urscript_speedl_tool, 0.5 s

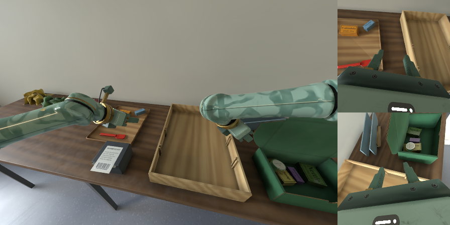R 281 319 299, 72 67 19, 25 1 -97, 52. L -171 318 385, 35 68 65, 88 0 -47, 56. Base. Head 8 37. Camera 505, 0 60 80, 100 0 0

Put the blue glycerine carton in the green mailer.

speedl(in_tool([0.000, 0.000, 0.000, 0.00, 0.00, 0.00]), a=5) # right
rq_move(134) # right
speedl(in_tool([0.000, 0.000, 0.000, 0.00, 0.00, 0.00]), a=5) # left
rq_move(125) # left
set_base([0.088, 0.247, 0.275])
set_head([0.00, 0.00])
